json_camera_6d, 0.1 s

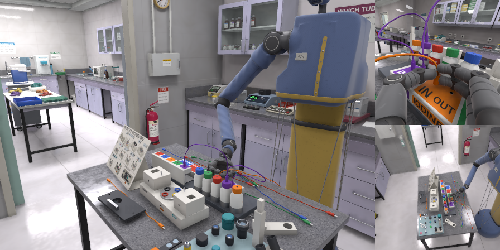R 159 257 1308, -27 31 -91, -96 -16 23, 1, tips 0 -13 160, 15 8 159, -15 13 161. Base. Camera 690, -1 -96 -27
{"arm": {"position": [0.159, 0.257, 1.308], "rotation": [0.071, -0.938, -0.340, -0.961, -0.156, 0.230], "gripper": 0.001, "thumb": [0.000, -0.013, 0.160], "index": [0.015, 0.008, 0.159], "middle": [-0.015, 0.013, 0.161]}, "base": [0.000, 0.000, 0.000]}

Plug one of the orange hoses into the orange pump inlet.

{"arm": {"position": [0.159, 0.257, 1.309], "rotation": [0.074, -0.937, -0.341, -0.960, -0.160, 0.230], "gripper": 0.000, "thumb": [0.000, -0.016, 0.159], "index": [0.015, 0.015, 0.160], "middle": [-0.015, 0.015, 0.160]}, "base": [0.000, 0.000, 0.000]}
